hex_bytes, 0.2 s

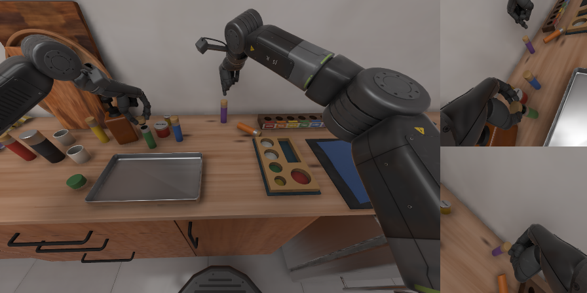R 21 250 543, 0 100 -1, -21 1 98, 0, tips 21 44 80, 17 48 125, 6 44 74, -10 40 66, -22 39 60. L -264 277 411, 0 100 0, -50 0 -87, 22, tips 15 -27 124, 24 -63 125, 6 -65 125, -10 -43 56, -22 -42 51. Base. Head 0 37. Camera 411, 0 71 71, 100 0 0

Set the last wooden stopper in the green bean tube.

800800800800800800FFF8008008008008008008008008008008008008008008008007FE84D800800800EE6800800800800800800800800800800800800800800800800800800800800
